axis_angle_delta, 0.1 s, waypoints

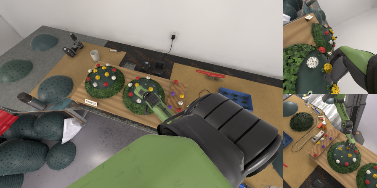R 460 -266 230, 36 -41 -84, 89 41 18, 42, tips 15 18 125, 24 75 125, 7 75 125, -10 40 66. Head -33 60. Camera 106 -37 940, 42 -27 -87, -54 -84 0

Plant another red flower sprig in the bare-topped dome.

position: -0.3 0.2 1.3; rotation: 0.59 0.37 0.72 0.2; gripper: 4.3; thumb: 0.0 0.0 0.0; index: 0.0 0.0 0.0; middle: 0.0 0.0 0.0; ring: 0.0 0.0 0.0
head: 0.1 0.0
